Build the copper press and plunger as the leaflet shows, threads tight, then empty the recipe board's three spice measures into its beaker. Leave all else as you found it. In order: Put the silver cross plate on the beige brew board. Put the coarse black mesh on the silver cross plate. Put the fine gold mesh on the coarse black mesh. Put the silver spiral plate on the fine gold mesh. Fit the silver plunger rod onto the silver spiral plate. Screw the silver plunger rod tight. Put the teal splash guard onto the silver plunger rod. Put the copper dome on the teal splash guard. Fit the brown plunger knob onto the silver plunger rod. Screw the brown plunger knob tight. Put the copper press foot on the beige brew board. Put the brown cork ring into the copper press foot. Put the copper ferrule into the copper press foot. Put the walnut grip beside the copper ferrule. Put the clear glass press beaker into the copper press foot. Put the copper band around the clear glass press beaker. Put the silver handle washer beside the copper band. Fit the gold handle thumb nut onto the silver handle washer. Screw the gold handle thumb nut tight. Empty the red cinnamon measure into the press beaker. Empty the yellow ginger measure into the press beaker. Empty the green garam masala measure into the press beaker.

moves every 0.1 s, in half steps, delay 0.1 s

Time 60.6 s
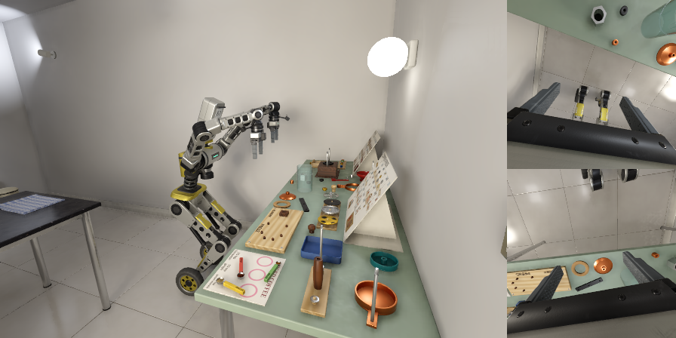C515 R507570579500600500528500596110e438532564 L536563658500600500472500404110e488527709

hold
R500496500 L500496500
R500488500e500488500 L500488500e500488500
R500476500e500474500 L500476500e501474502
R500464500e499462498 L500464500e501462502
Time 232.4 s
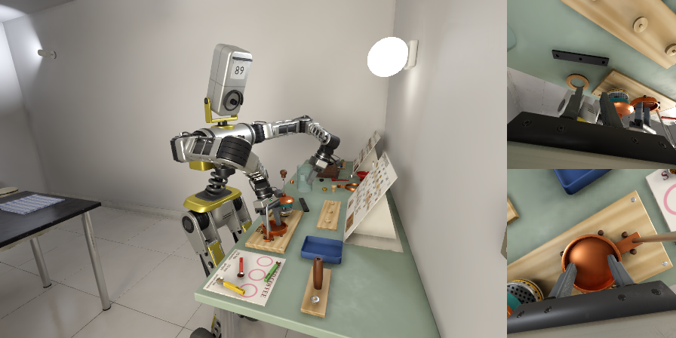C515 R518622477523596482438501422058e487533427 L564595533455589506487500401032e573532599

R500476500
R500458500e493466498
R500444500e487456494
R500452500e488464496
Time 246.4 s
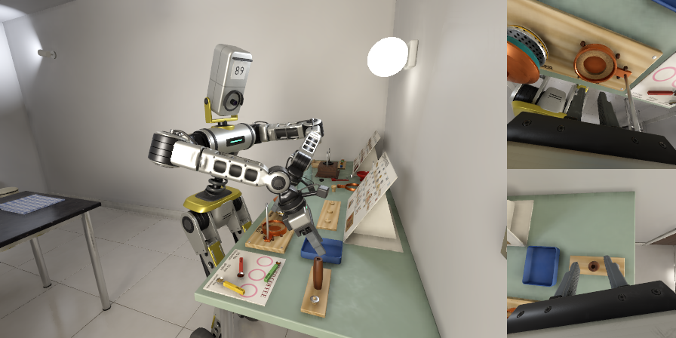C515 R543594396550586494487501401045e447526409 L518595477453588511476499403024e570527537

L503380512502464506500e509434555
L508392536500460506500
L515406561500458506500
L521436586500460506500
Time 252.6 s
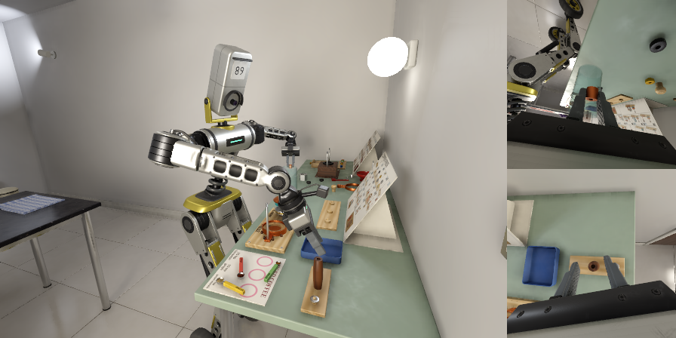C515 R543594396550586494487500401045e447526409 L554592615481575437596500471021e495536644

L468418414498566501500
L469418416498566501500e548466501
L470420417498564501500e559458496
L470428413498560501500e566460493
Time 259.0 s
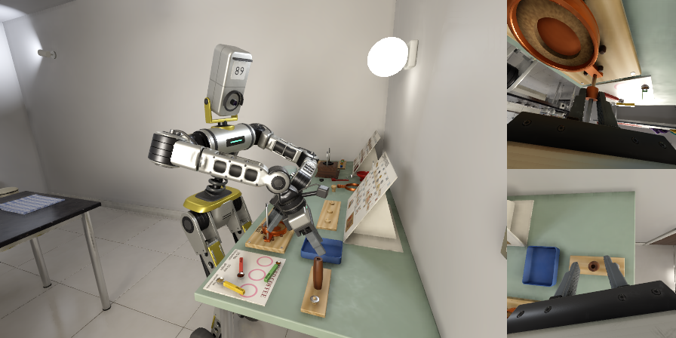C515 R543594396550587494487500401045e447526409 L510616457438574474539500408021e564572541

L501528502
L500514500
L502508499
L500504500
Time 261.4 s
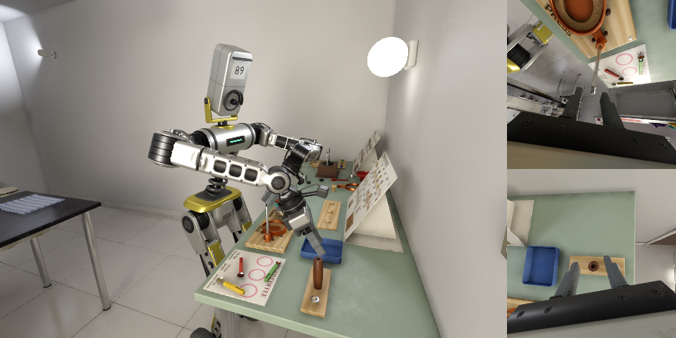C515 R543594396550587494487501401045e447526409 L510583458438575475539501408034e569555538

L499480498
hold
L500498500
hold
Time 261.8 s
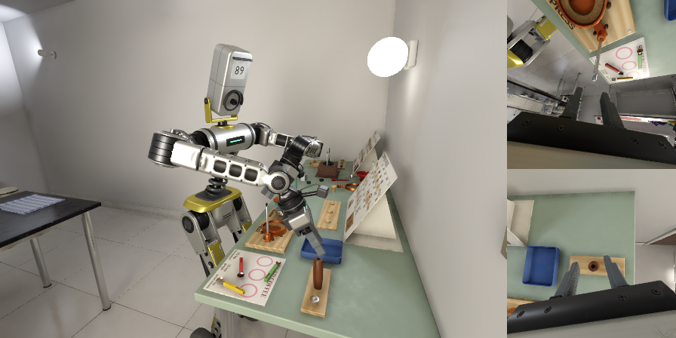C515 R543594396550587494487500401045e447526409 L510580458438574475539501408034e569554537

hold
R499514503
R497528503
R497542503498500501500
R499548503
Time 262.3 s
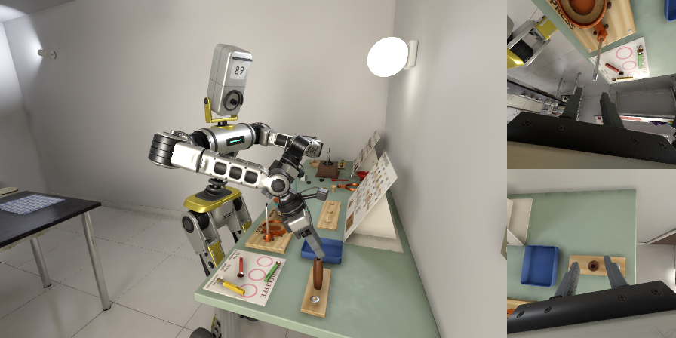C515 R543598397550586494487500401045e447528408 L510580458438574475539501408034e570554537

R501550502
R500548500
R499538498
R500524500
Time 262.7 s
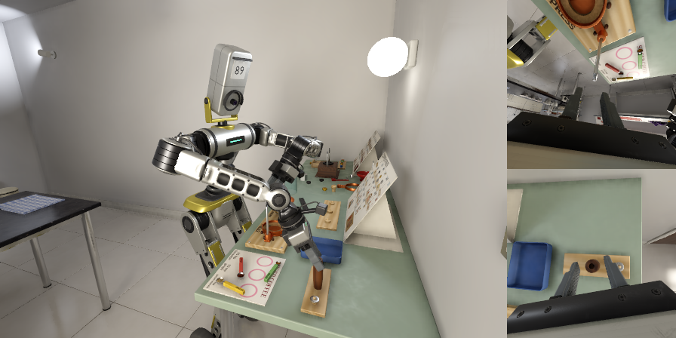C515 R542608397549587493487500401045e450532408 L510580458438574475539501408034e570554537

R500514500
R500508500
hold
hold
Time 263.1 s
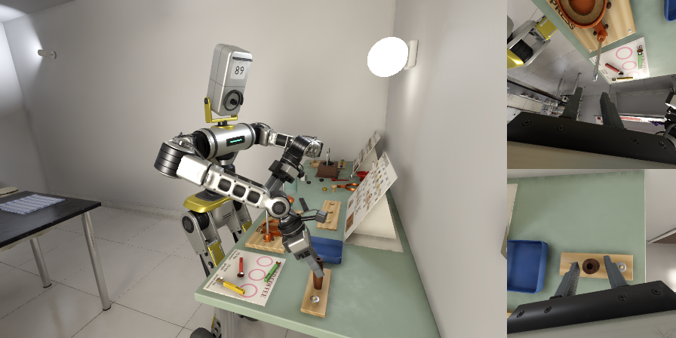C515 R542611397550587493487500401045e450533408 L510580458438574475539501408034e570554537

R500500500500500500460
R500500500500500500460
R500500500500500500469
hold
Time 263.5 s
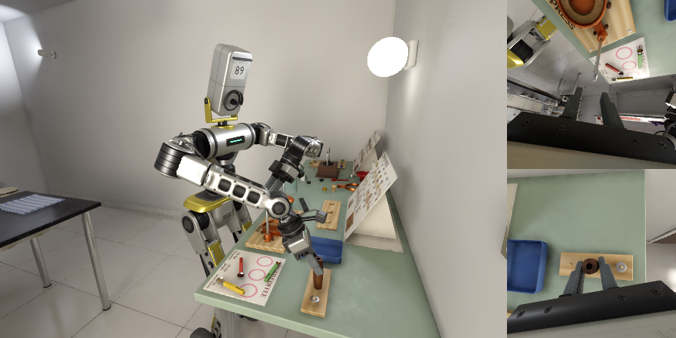C515 R542611397550587493487500401026e450533408 L510580458438574475539501408034e570554537

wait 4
R500476500 L513488527501494497504
R500448500 L527476558502486495511
R497420508500496500500 L542464585502480493500
R490412519500488500500 L548462599503478490506
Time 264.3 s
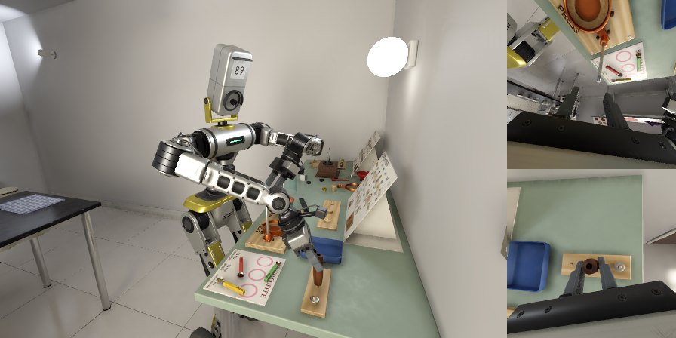C515 R542604397550587493488500401026e447529408 L513576466442576471545500411045e575551549

R476416548500468500500 L550460605506476489500
R458426579501448502500 L551462607507476491507
R448434596503436501500e442486501 L551466609508476493500
R444438604502430499500e449490503 L553472612508476493507
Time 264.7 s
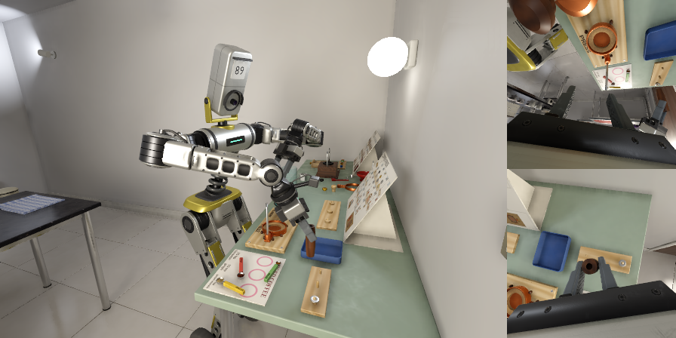C515 R536587409549587507515499401026e436525408 L524568488453581464560499420058e579544574

R442440604500428500500e460494503 L553480612508476493500
R440440605501428502500e471494503 L556486614510478492506
R440440603503428501500e480490504 L561492611510478492500
R440444603503428501500 L569498608510476494507
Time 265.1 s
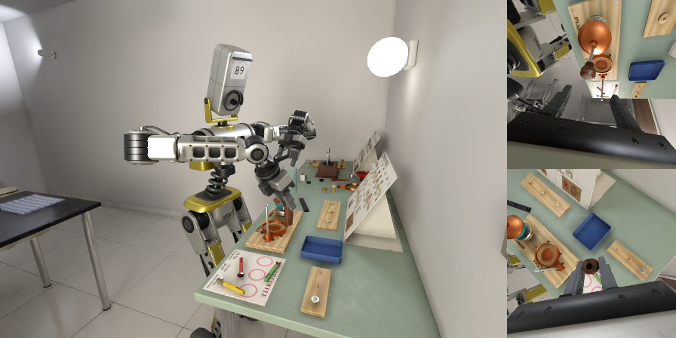C515 R523574431539587531562499422026e429523409 L536564512465585462573499432071e571540603

R440450599501432502500 L570502612510476494500
R446464588501438502500 L568504617510476494507
R466492556502460499500 L558508619510476494500
R485520523502482499500 L548512621510476494506e381480592
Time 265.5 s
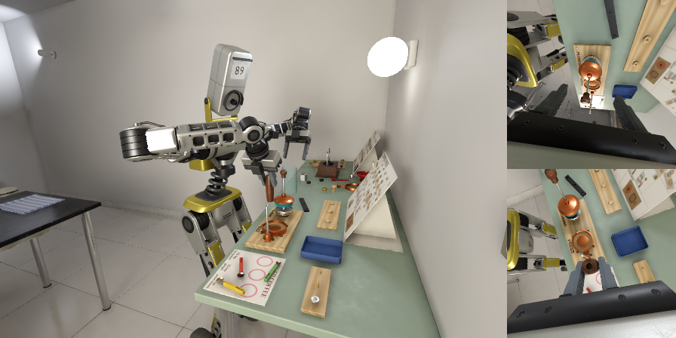C515 R511564450521587545591499458026e430522409 L550564536476589462584500446085e551536628

R496526506 L539518620511476496500e377486576
R501520502 L537526616511476496507
R500510500 L541534615511476496500
L547538613511476496506
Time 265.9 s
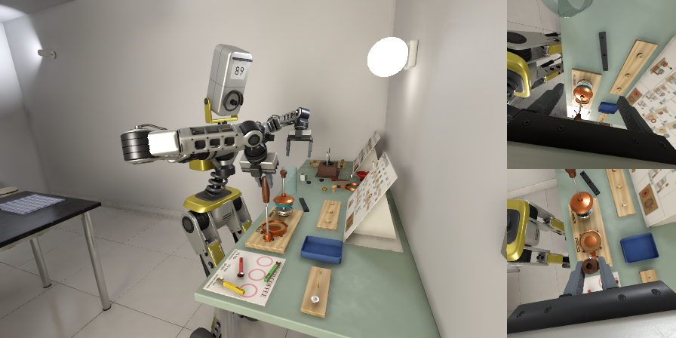C515 R510569452520586547592500462026e430524409 L558569561486593465593500462098e525532641

L550542611511476496500
L550544609512476497505e447492508
L544540595510478498500e464500506
L535534577510482498500
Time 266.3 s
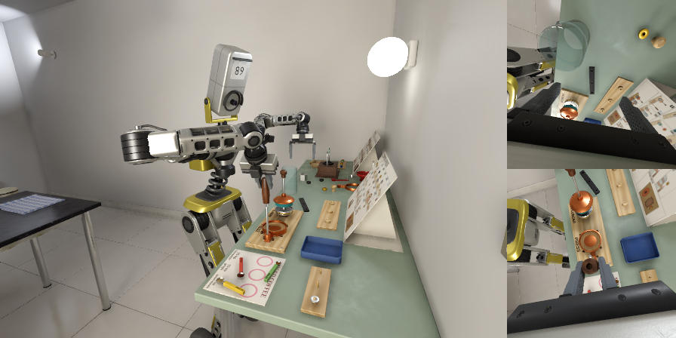C515 R510569452520586546592500462026e430524409 L568578584493595470598500479109e513531643

L526524554507488497500
L516516535504492499500
L508508516502496499500
hold
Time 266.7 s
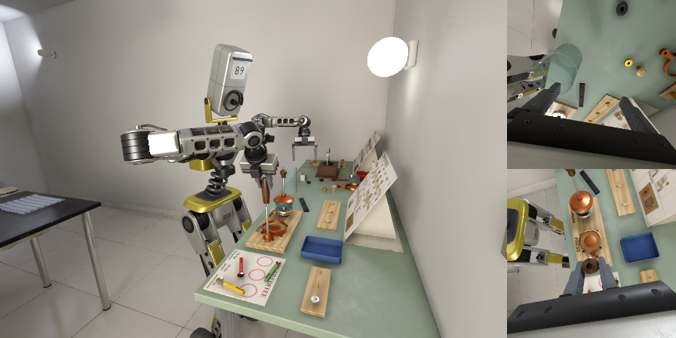C515 R510569452520586546592500462026e430523409 L573582595497596473599500487109e511530644

hold
L500498500
hold
hold
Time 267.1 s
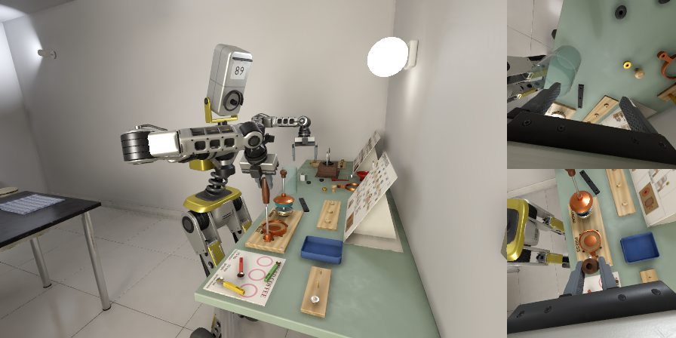C515 R510569452520586546592500462026e430523409 L573582595497596474599500487109e511530643

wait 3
R503502518
R504504533
R505508535
R502510527501498502500
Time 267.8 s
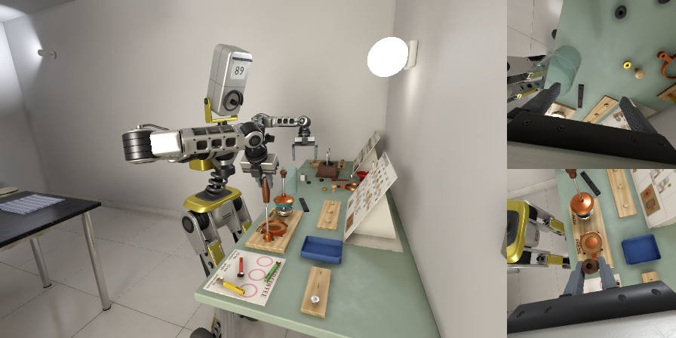C515 R511570456520586546592500462026e432523409 L573582595497596474599500487109e511530644

R501508514
R500504504500500500500
hold
hold
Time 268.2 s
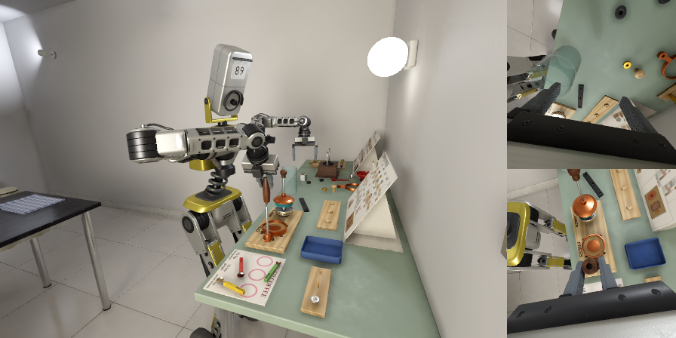C515 R511571459519586547593500462026e433523409 L573582595497596474599500487109e511530643

R502502499
R502504499e501492502
R500508500e501494502
R500510500
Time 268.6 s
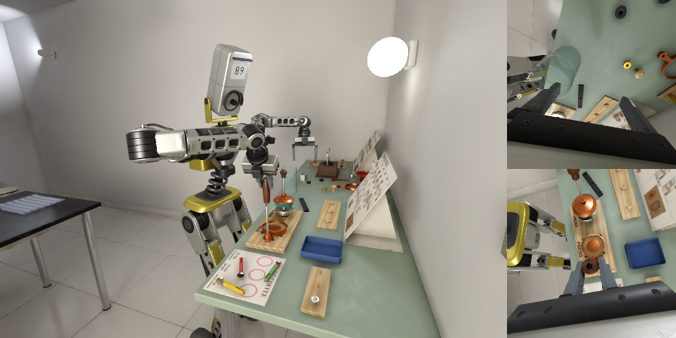C515 R511572459519586547593500462026e433522409 L573582595497596474599500487109e511530643

R500514500
R500516500
R500512500
hold
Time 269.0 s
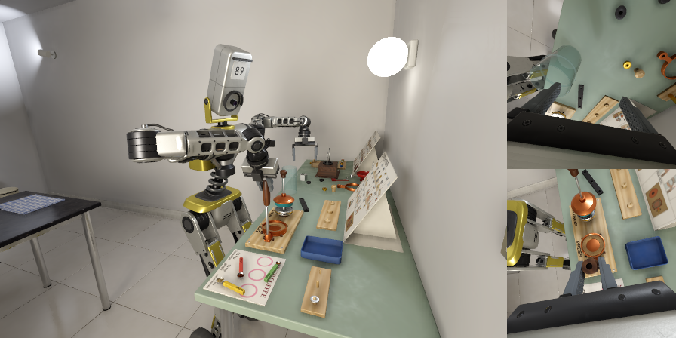C515 R511575459519586547593500462026e433523409 L573582595497596474599500487109e511530644

hold
hold
R500524500
R500550500
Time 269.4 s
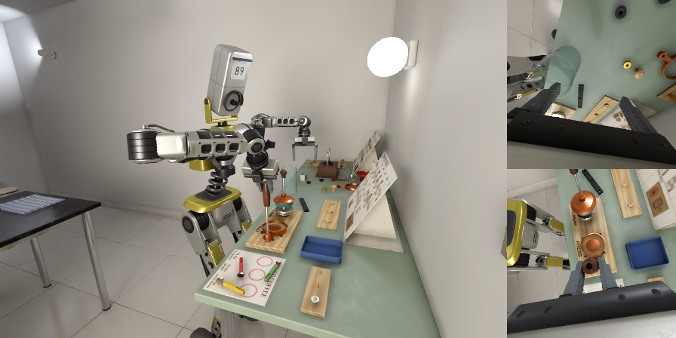C515 R511577459519586546593500462026e433524408 L573582595497596474599500487109e511530643

R499574498
R500584500
R500586500
R500580500e514522497
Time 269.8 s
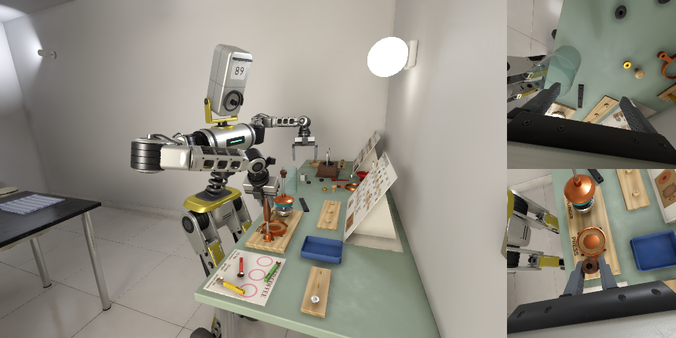C515 R511594459519586547593500462026e435531407 L573582595497596474599500487109e511530643

R500558500
R500534500
R500516500
R500508500
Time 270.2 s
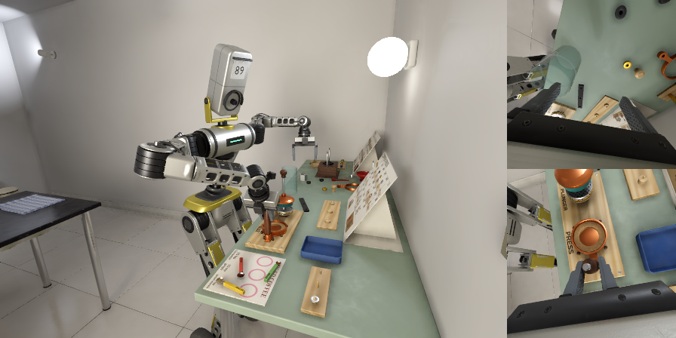C515 R511603459519586547593500462026e437533407 L573582595497596474599500487109e511530643

R500504500
hold
hold
R500502500498500501513
hold
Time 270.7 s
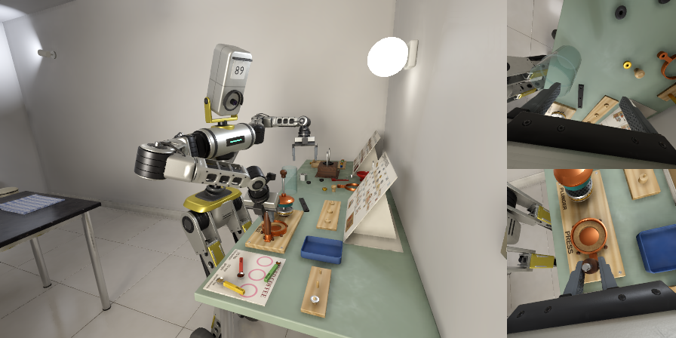C515 R511603459519587546593500462030e437533407 L573582595497596474599500487109e511530644

hold
hold
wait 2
R500490500
R500472500
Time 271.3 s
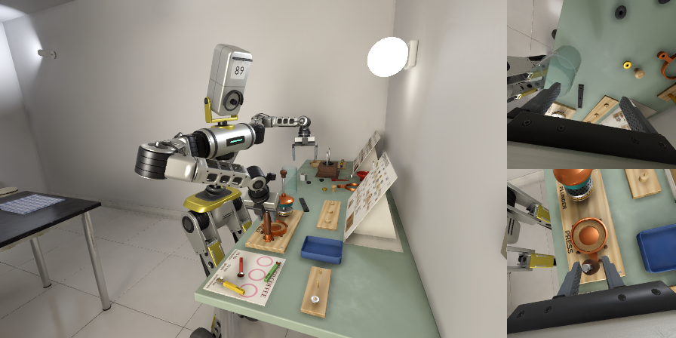C515 R511602459519587546593500462039e437533407 L573582595497596474599500487109e511530644

R500450500
R500432500
R500420500
R500416500
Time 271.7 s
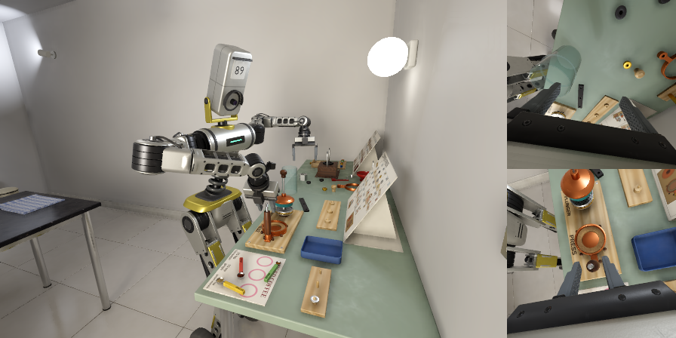C515 R511589459519587546593500462039e435529408 L573582595497596474599500487109e511530643

R500434500
R500468500
Re498492501
hold
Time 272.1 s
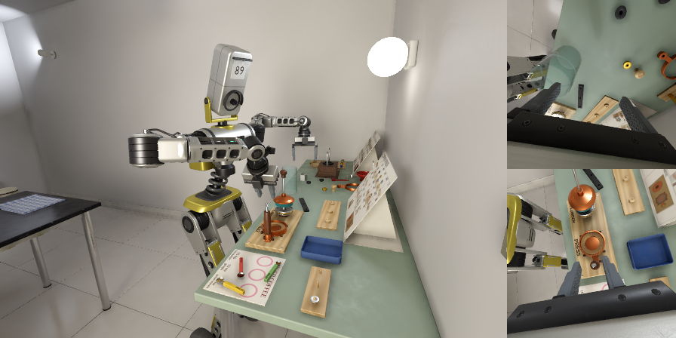C515 R511580459519587546593500462039e434525408 L573582595497596474599500487109e511530643

hold
hold
R511502468500516500500 L476494494492516501500
R525504432500536500500 L449486490484534504500
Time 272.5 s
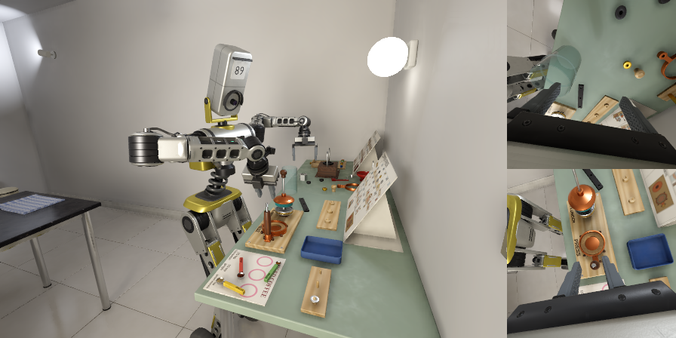C515 R512580456521587545591500458039e433525408 L571582595495596472599500483109e510530644

R535508404502550499500 L426476486479546506500
R541508387502558499500 L414474484476552510500e464518501
R543510380500562500500e486498501 L417484485477552511500e472520500
R542510378498564501503 L429496489481544512500e485516500
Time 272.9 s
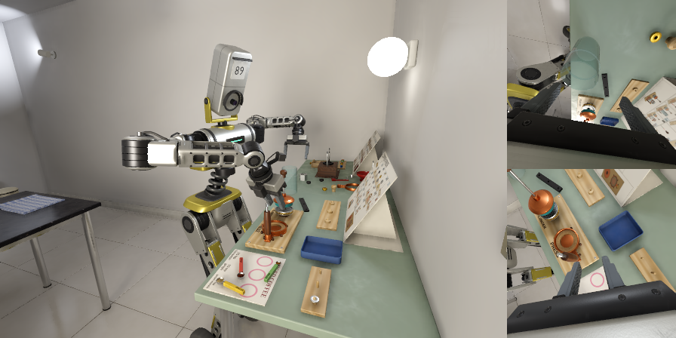C515 R520582434537586534567501426039e429527408 L554577592478590461586499449109e502533644

R542518378498566501500 L457510493490526508500
R541528381500566500500 L483520496497510503500
R538544384500568500500 L497520499
R536556389497568499500 L500512500
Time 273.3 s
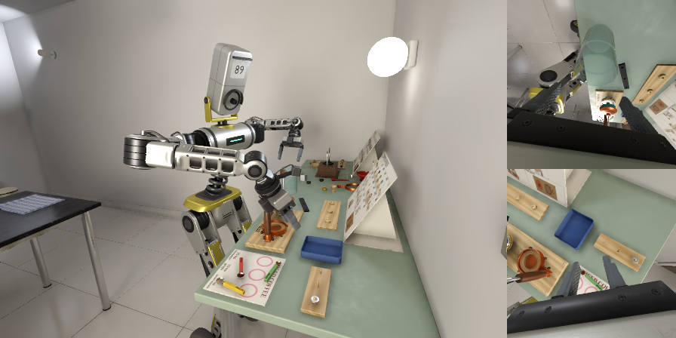C515 R529588408548587513524501403042e432527408 L549580590470587460579500439109e500535644

R531572399497568499500 L501506502
R528584412500564500500
R521580427500554500500
R517566444497544499500
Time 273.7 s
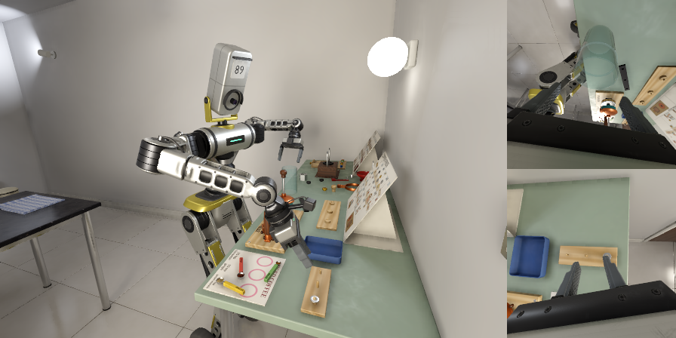C515 R535604389549587490479501402042e442531407 L549581591470587461580500439109e500535644

R512546461497532499500
R508530477500520500500
R505514490500510500500e514498503
hold
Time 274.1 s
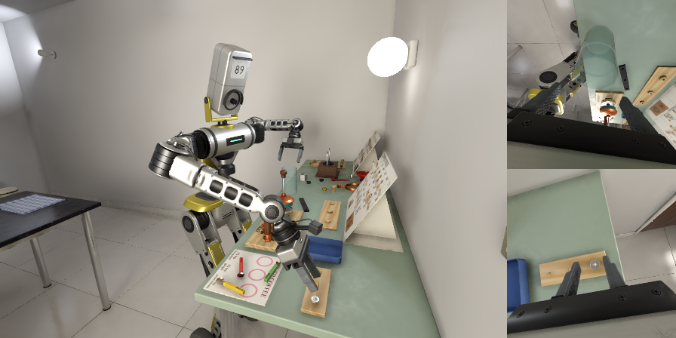C515 R537612383546587482462501407042e448533408 L549581591470587461580500439109e500535644

hold
hold
L501514497
L501530497499500503500
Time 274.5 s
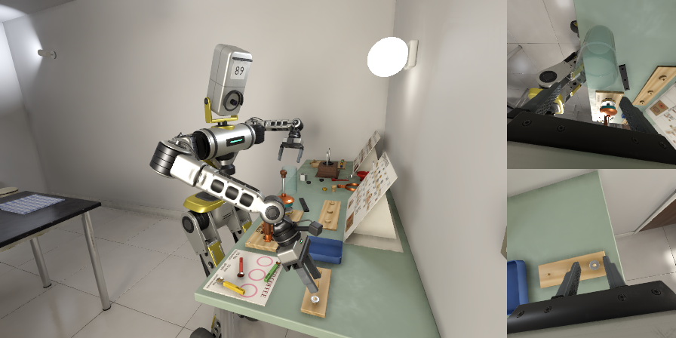C515 R537611383546587482462501407042e448532408 L549582591470587461580500439109e500535644

L500544500
L500552500
L500554500
L500552500
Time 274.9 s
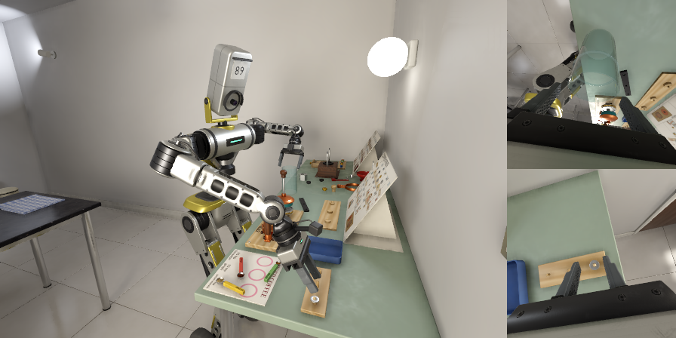C515 R537611383546587482462501407042e448532408 L549593590469586460580501439109e502536644

L500540500
L500528500
L500516500
L502508499
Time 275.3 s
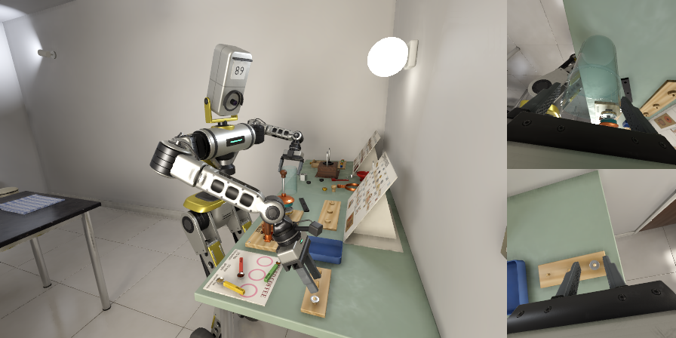C515 R537611383546587482462501407042e448533408 L549599590469586460580500439109e503536644

L501504502
hold
L500500500
hold
L500500500500500500460
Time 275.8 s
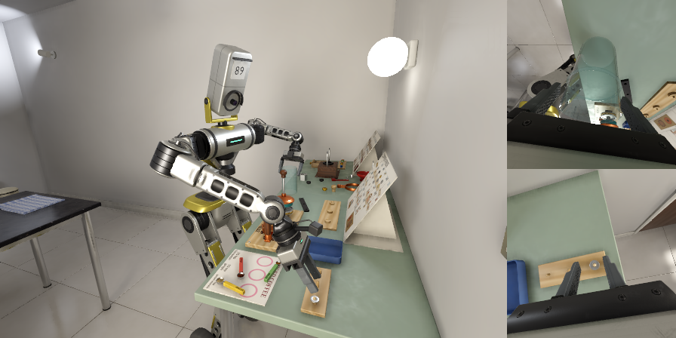C515 R537611383546587482462501407042e448533408 L549600590469586460580500439109e503536644

L500500500500500500460
L500500500500500500460
L500500500500500500490
L500500500500500500490
L500500500500500500490
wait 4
L500476500
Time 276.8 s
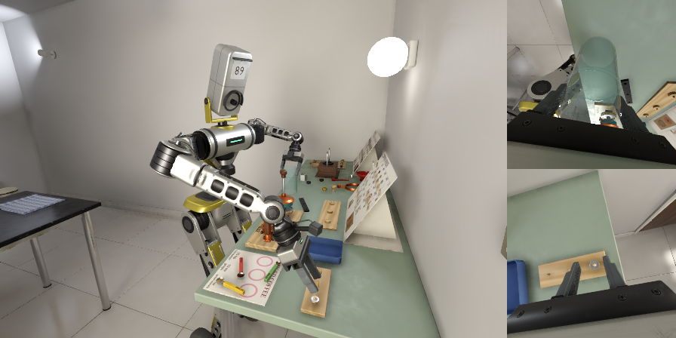C515 R537611383546587482462501407042e448533408 L549600590469586460580500439088e503536644

L499448498
R499500498 L499424496e491500499
L496412491500502500500
L493404471
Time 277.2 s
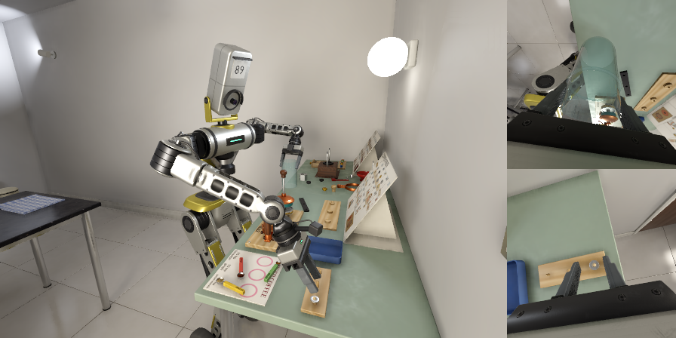C515 R537611383547587482462501407042e448532408 L549585590469587460579500439088e501535644

L485402452500504500500
L482402438498506501500
L480404433498506501500
L478404429498504501500
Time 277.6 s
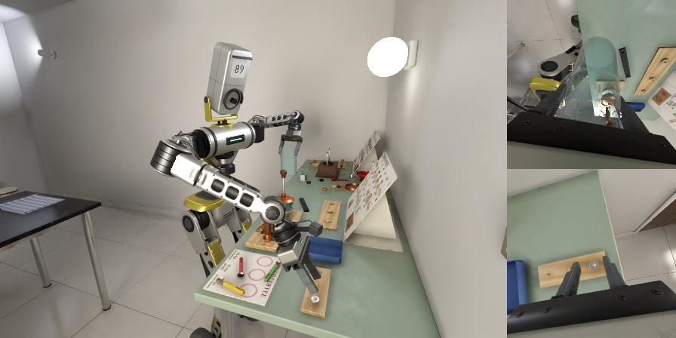C515 R537611383546587482462501407042e448532408 L545564578468587462577500437088e509533644

L478404427498504501500e588496484
L479408425498504501500
L477416421498506501500
L477432419
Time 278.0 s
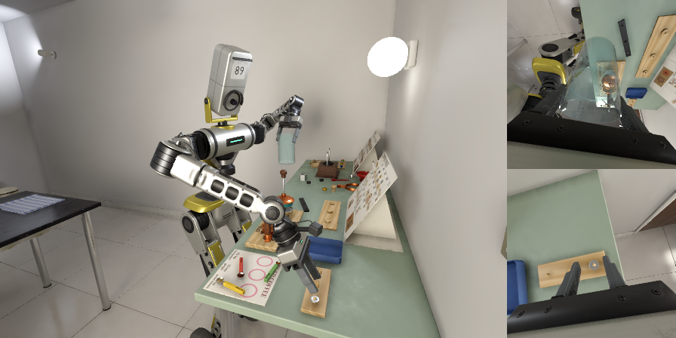C515 R537611383546587482462501407042e448532408 L540545562467587463575500434088e531532639

L477450421498504501500
L478460418498504501500
L475470409499504503500e634518376
L470478398499504503500e611500366
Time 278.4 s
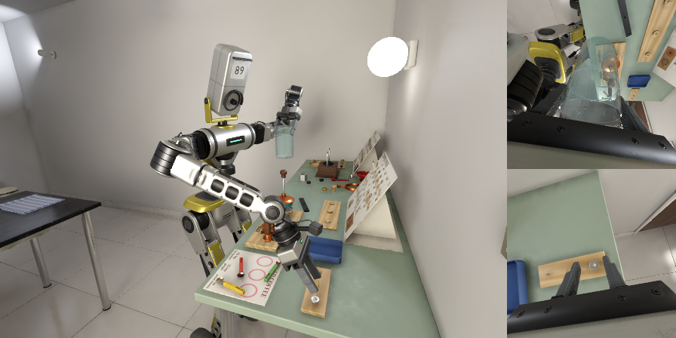C515 R537611383546587482462501407042e448532408 L535536544465587464573501431088e561535618

L467488388498504501500e587486360
L467494384500504500500e566478362
L467498384498504501500e545478364
L467500384498504501500e529478372
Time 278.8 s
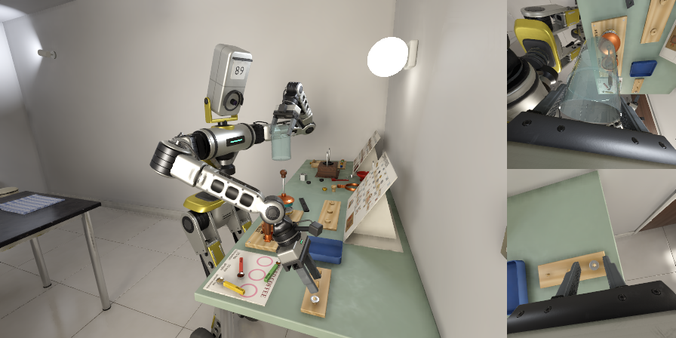C515 R537611383546587482462501407042e448533408 L528535520464587465570501429088e576531588

L466500382498504501500
L466500382500504500500
L467506384500506500500
L470518387498506501500
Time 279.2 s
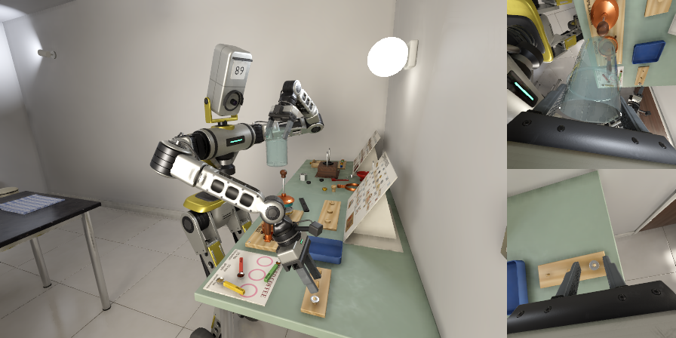C515 R537611383546587482462501407042e448532408 L521535495463587467567501426088e578527562

L475544398497506499500
L479570414498506501500
L486594443498504501500
L495612470500504500500
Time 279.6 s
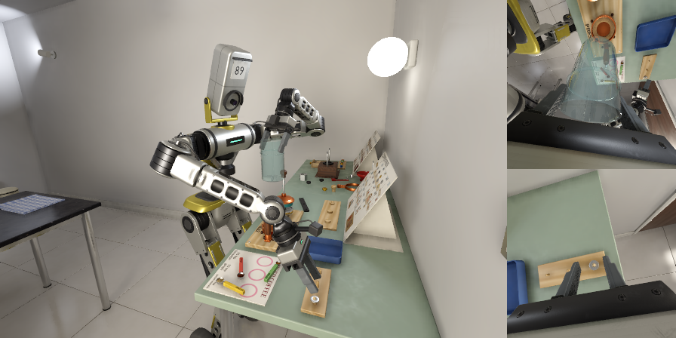C515 R537612383546587482462501407042e448533408 L516549477461586468564501423088e575533547

L500620489500506500500
L503618497
L503606501500504500500
L501590504
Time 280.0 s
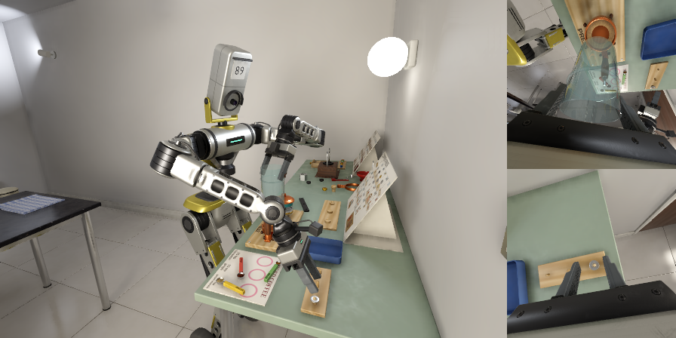C515 R537611383546587482462501407042e448533408 L516573475460586469562501421088e576547550

L501564502
L501542502
L501524502
L501514502
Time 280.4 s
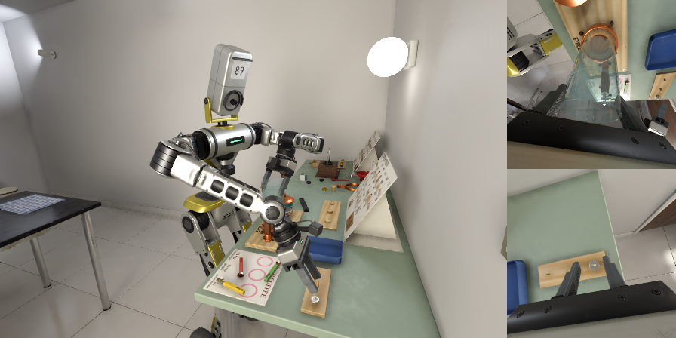C515 R537611383546587482462501407042e448533408 L516584475460586470561501421088e575553552

hold
L500500500
hold
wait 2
L502508499
